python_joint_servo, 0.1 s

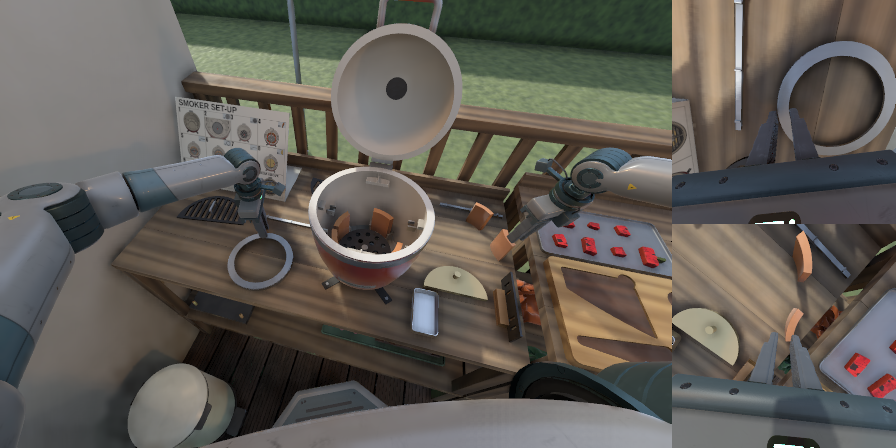R joints 100 86 -123 107 -98 61 16, 465 -573 127, 12 2 -99, 12 -99 -1, 20. L joints 73 24 -96 77 76 -75 -42, 666 129 43, 0 1 -100, -99 16 0, 20. Torso joints 728. Base. Head -9 52. Camera 130 -15 726, 61 -10 -79, -16 -99 0
right.servo_j([1.749, 1.495, -2.147, 1.869, -1.713, 1.069, 0.284])
right.gripper.move(0.020)
left.servo_j([1.271, 0.411, -1.669, 1.351, 1.335, -1.302, -0.741])
left.gripper.move(0.020)
torso.move(0.728)
base.move(0.000, 0.000, 0.000)
head.move(-0.164, 0.907)

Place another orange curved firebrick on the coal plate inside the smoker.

right.servo_j([1.722, 1.494, -2.157, 1.835, -1.718, 1.028, 0.256])
head.move(-0.162, 0.906)
